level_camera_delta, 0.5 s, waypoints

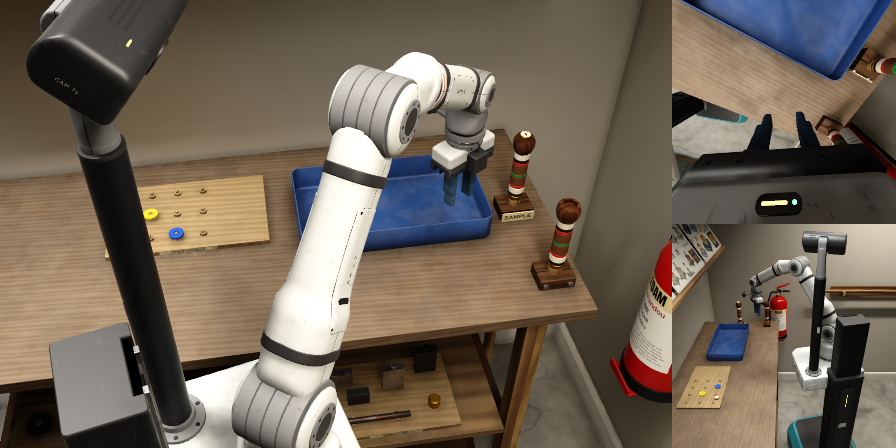R 206 930 1094, 1 100 0, 78 -1 62, 34. Base. Camera 1138, -1 68 74, 100 2 0

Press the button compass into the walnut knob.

R306533524499459501500 B500500500
